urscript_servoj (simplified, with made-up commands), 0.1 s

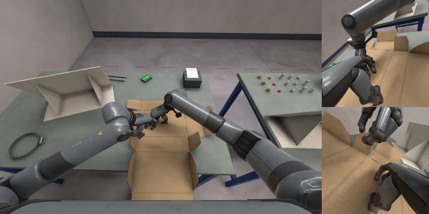R joints 38 23 -49 80 76 -66 -46, 513 17 2, -14 0 -99, 0 100 0, 22, tips 17 20 108, 26 72 110, 6 44 75, -13 40 66. L joints 10 46 -42 132 38 -67 24, 410 65 96, -18 -8 -98, -76 65 9, 21, tips 18 -20 108, 26 -72 109, 6 -44 75, -13 -40 67. Torso joints 691. Base. Head 0 52. Camera 123 0 659, 62 0 -79, 0 -100 0
right: servoj([0.6677, 0.4057, -0.8616, 1.3889, 1.3186, -1.1579, -0.8022])
right: rq_move(198)
right: set_thumb([0.017, 0.020, 0.108])
right: set_index([0.026, 0.072, 0.110])
right: set_middle([0.006, 0.044, 0.075])
right: set_ring([-0.013, 0.040, 0.066])
left: servoj([0.1783, 0.8112, -0.7390, 2.2994, 0.6680, -1.1758, 0.4209])
left: rq_move(199)
left: set_thumb([0.018, -0.020, 0.108])
left: set_index([0.026, -0.072, 0.109])
left: set_middle([0.006, -0.044, 0.075])
left: set_ring([-0.013, -0.040, 0.067])
set_torso([0.691])
set_base([0.000, 0.000, 0.0000])
set_head([-0.0009, 0.9084])

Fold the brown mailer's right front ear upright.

right: servoj([0.6663, 0.3972, -0.8643, 1.3605, 1.3262, -1.1544, -0.8235])
right: rq_move(188)
right: set_thumb([0.016, 0.018, 0.110])
right: set_index([0.026, 0.073, 0.111])
right: set_ring([-0.013, 0.040, 0.067])
left: servoj([0.2125, 0.8635, -0.6787, 2.2315, 0.7869, -1.1018, 0.2806])
left: set_index([0.026, -0.073, 0.109])
left: set_ring([-0.013, -0.041, 0.067])
set_base([0.000, 0.000, 0.0005])
